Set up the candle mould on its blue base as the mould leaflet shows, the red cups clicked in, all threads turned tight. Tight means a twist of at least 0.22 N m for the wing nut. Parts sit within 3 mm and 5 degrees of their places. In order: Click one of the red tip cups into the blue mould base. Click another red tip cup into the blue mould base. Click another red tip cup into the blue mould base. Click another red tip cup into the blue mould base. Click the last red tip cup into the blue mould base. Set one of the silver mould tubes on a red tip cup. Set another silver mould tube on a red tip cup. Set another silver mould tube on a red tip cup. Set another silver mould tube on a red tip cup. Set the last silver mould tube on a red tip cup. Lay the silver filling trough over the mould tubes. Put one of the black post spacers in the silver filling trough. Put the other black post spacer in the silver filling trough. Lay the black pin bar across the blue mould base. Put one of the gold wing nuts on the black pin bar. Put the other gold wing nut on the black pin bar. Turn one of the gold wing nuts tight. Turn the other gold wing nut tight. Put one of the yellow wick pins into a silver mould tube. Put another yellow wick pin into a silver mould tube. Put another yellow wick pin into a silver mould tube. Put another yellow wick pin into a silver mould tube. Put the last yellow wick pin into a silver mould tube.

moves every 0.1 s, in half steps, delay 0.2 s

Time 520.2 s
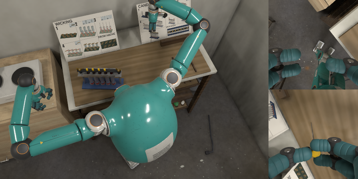C562 R526755495501600501495501400000t500490628i512504629m488507630e592717462 L377768377500600500547500588032t500525629i512476631m488476631e381726304

R385482433
R385482431
R385484433
R385482433e400464498
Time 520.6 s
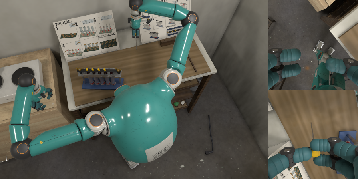C562 R501751480501600500495500400000t500490628i512504629m488507630e575709467 L377768377500600500547500588032t500525629i512476631m488476631e381726305

R387482433e396468492
R391484435e397474486
R410488447e411480483
R439490465e441486483
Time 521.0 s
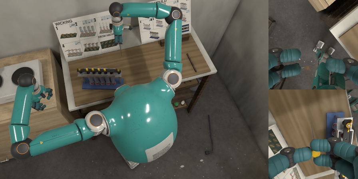C562 R476747465501600500495500400000t500490628i512504629m488507630e552701467 L377768377500600500547500588032t500525629i512476631m488476631e381726305

R467494481
R487500493
hold
hold
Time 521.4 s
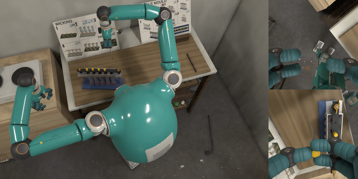C562 R464746458501600500495500400000t500490628i512504629m488507630e538698464 L377768377500600500547500588032t500525629i512476631m488476631e381726304

hold
R496500468
R491500437
R489498429
R491498439
